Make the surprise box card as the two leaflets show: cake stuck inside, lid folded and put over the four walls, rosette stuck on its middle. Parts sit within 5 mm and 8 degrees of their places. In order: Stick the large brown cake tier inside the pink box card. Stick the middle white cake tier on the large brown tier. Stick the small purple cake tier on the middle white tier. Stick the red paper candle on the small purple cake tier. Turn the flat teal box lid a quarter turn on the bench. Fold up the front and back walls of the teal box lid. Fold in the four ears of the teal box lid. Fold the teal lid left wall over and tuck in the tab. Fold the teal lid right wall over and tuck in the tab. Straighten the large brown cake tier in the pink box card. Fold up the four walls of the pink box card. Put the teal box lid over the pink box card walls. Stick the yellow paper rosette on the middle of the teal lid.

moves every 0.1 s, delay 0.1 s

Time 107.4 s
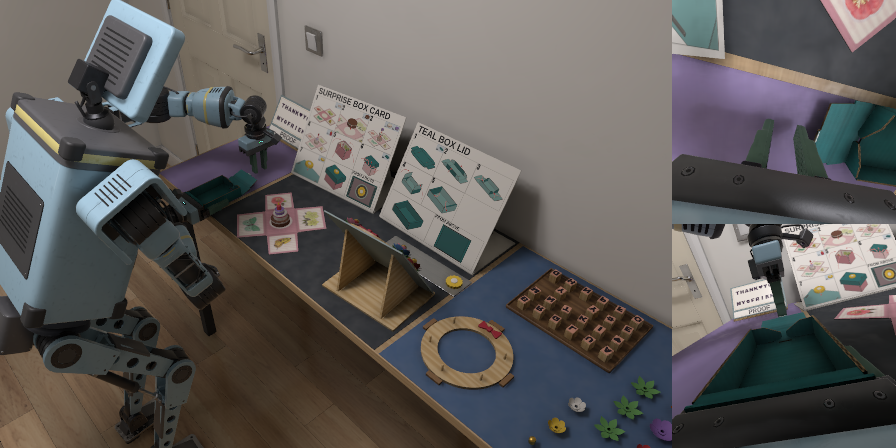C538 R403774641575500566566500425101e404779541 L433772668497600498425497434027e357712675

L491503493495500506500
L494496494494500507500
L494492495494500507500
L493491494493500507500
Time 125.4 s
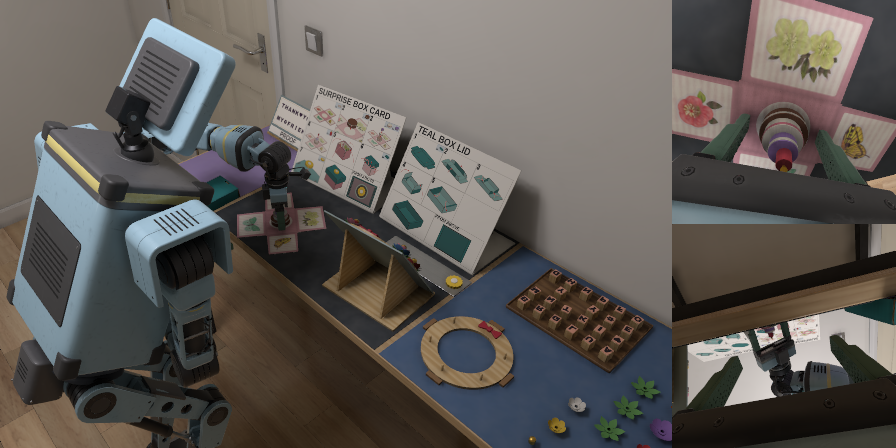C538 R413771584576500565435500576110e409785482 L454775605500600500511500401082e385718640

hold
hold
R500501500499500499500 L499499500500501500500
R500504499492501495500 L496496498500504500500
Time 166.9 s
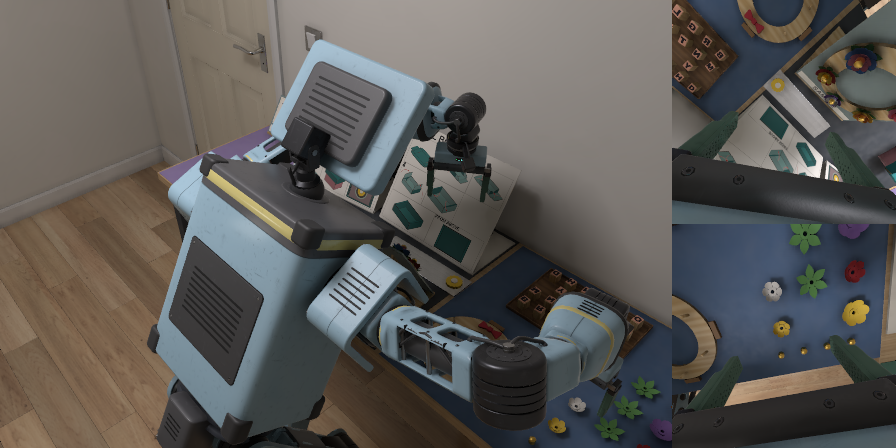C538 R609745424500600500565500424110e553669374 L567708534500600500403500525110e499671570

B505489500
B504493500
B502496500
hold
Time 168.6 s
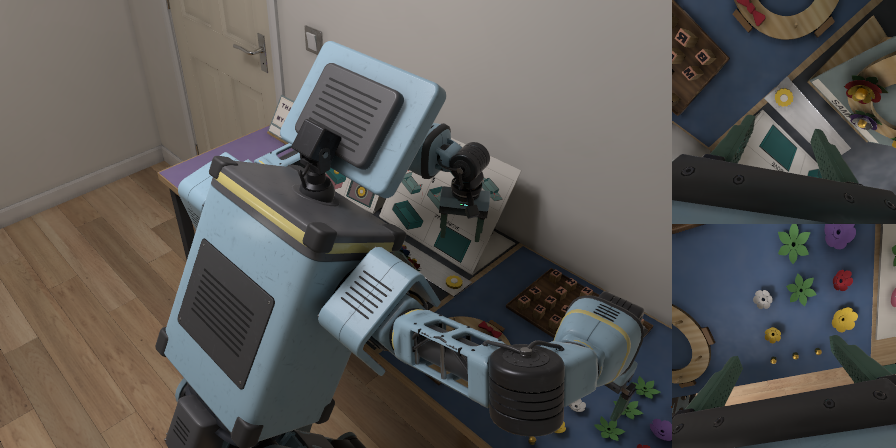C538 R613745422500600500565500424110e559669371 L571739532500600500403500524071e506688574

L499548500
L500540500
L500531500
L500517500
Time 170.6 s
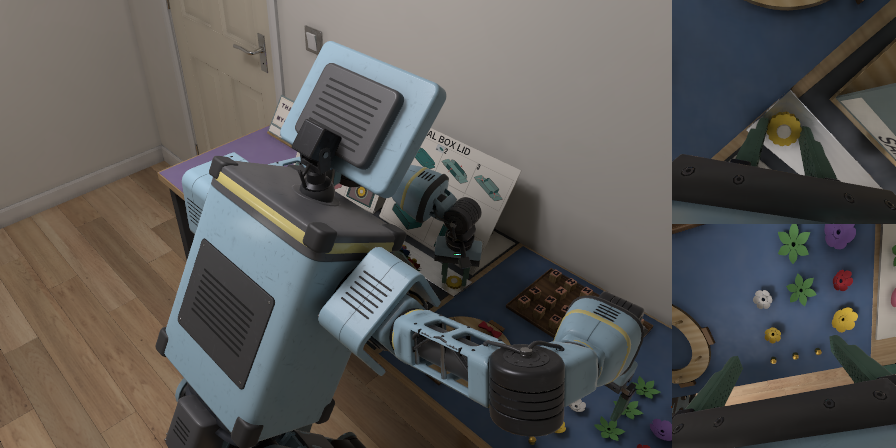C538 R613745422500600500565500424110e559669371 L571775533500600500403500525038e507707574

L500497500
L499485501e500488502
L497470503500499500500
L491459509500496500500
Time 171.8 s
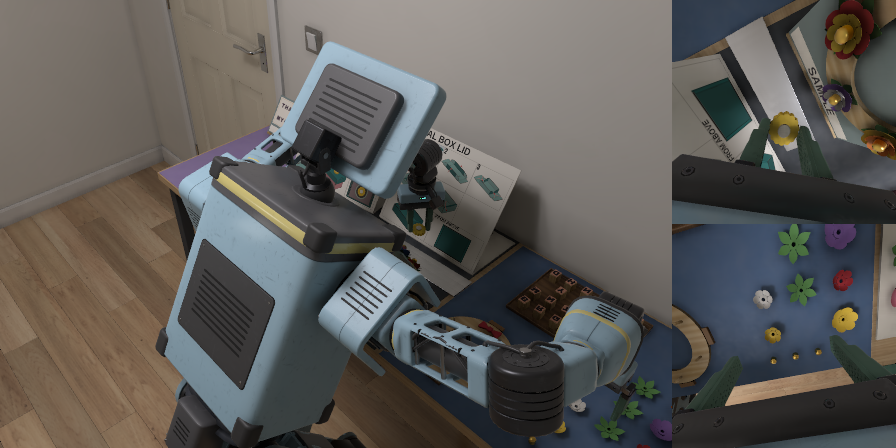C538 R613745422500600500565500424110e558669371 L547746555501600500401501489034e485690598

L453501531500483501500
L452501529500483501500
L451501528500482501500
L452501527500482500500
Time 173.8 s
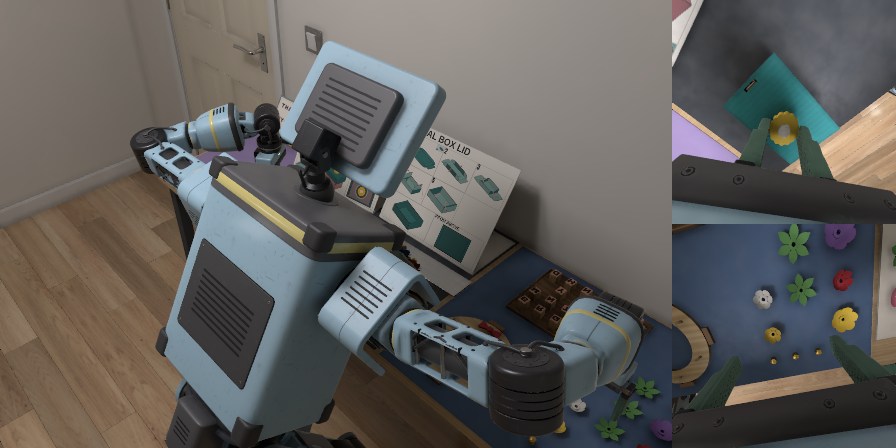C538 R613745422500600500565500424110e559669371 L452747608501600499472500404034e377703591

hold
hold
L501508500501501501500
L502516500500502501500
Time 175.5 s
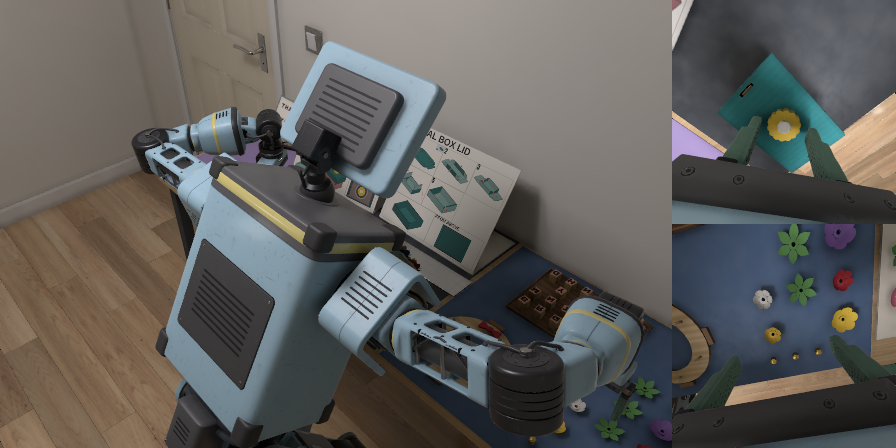C538 R613745422500600500565500424110e558669371 L452751608500600500470500405056e377704592

hold
hold
L500500500500500500460
L500500500500500500460
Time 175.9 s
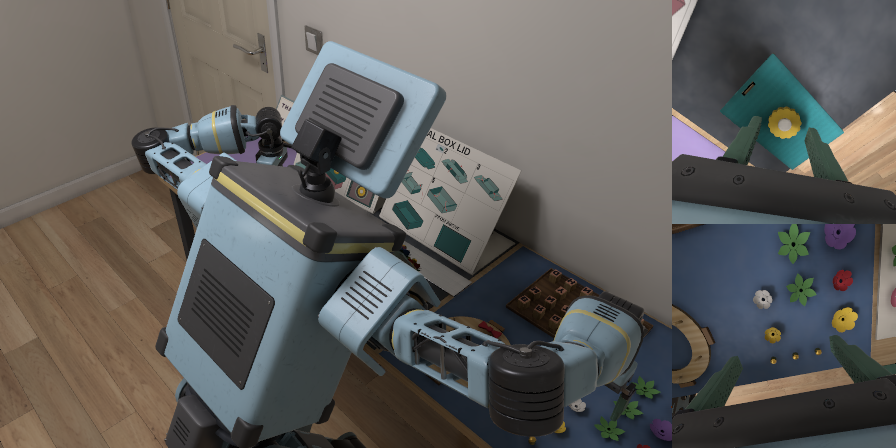C538 R613745422500600500565500424110e558669371 L452750608500600500470500405053e377704592

L500500500500500500463
hold
hold
hold
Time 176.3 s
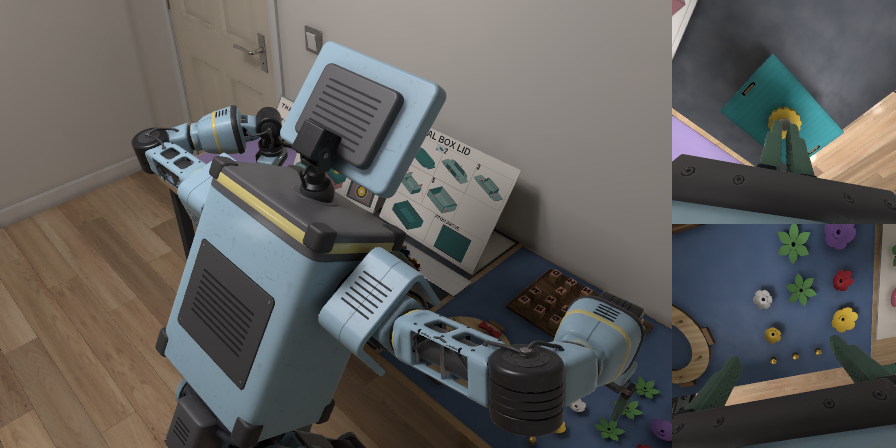C538 R613745422500600500565500424110e559669371 L452750608500600500470500405007e377704592

L500501500
L500504499
L500506499
L500506500
L500505500
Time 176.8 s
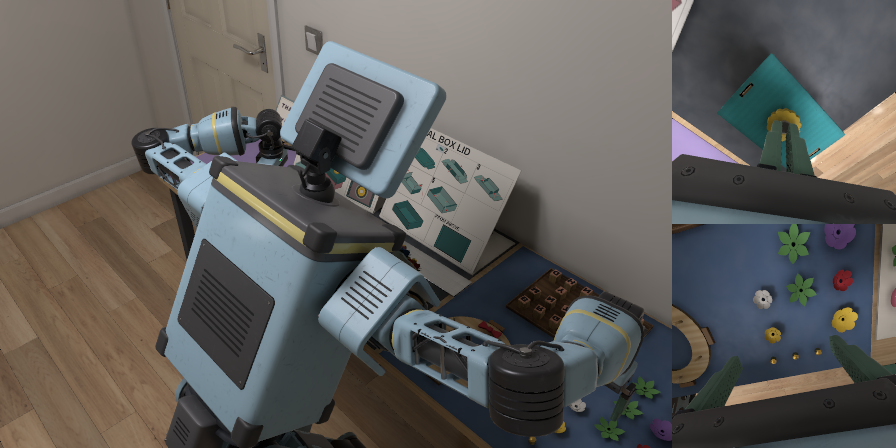C538 R613745422500600500565500424110e559669371 L452751607500600500470500405007e377704592

hold
hold
L499488500500500500540
L497474503500500500540
L488470515500500500540
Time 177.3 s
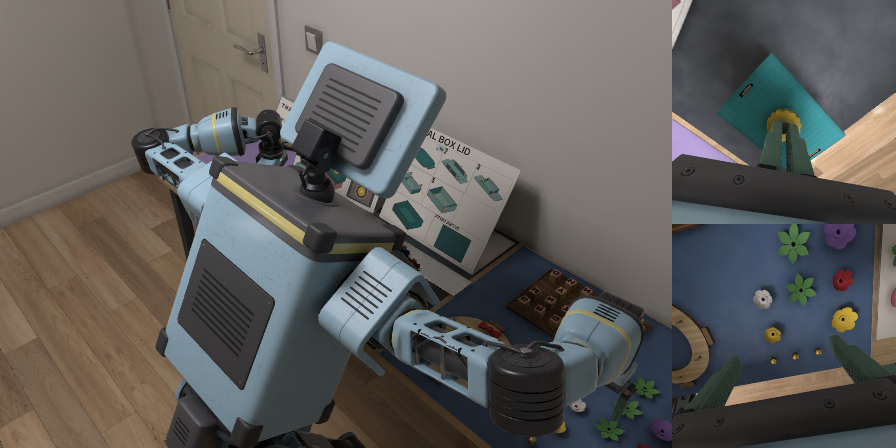C538 R613745422500600500565500424110e559669371 L452750607500600500470500405010e377704592

L479474528500500500540
L472480536500500500531e492505491
L469484539e494505493
L472488534e495504495
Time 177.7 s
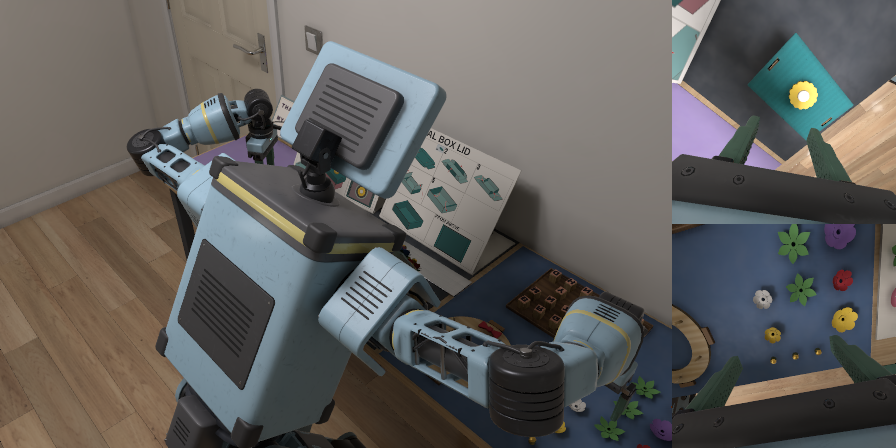C538 R613745422500600500565500424110e558669371 L444739617500600500470500405068e375704590

L478492526e497501497
L488496514e499501499
L496498505
hold
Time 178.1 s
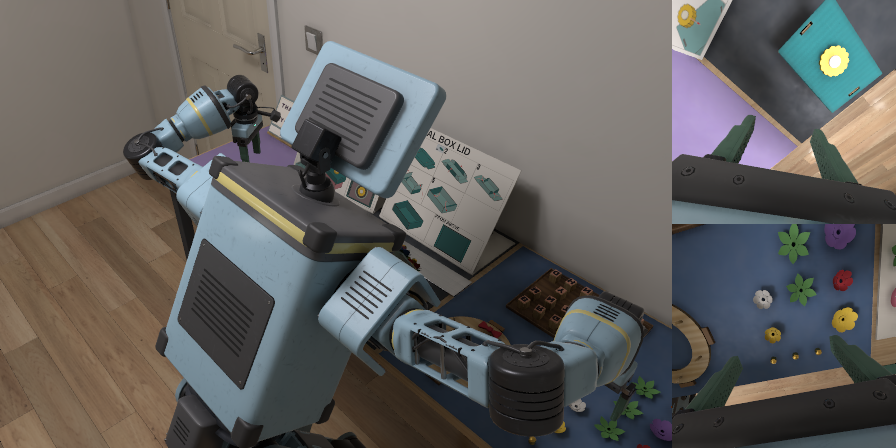C538 R613745422500600500565500424110e559669371 L434735628500600500470500405070e374705588

hold
hold
hold
hold
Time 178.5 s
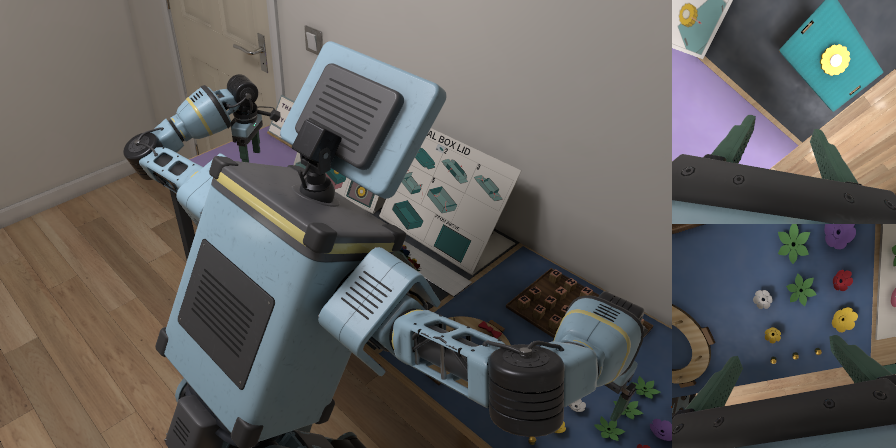C538 R613745422500600500565500424110e558669371 L434735628500600500470500405070e374705588

hold
hold
hold
hold
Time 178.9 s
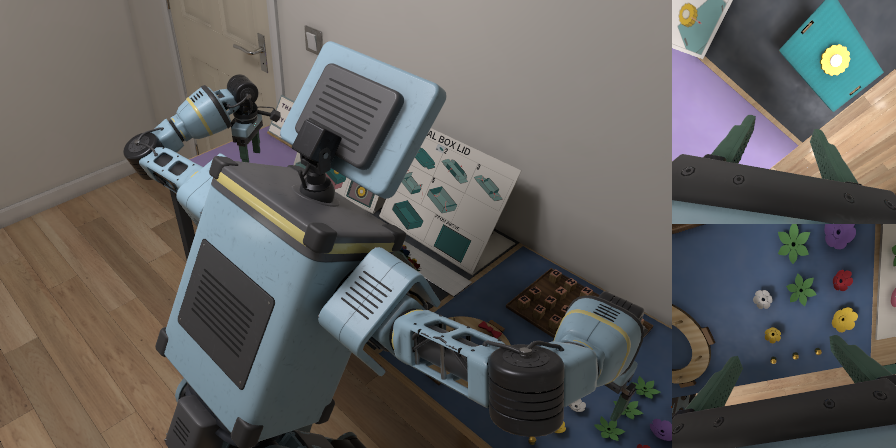C538 R613745422500600500565500424110e558669371 L434735628500600500470500405070e374705588

done
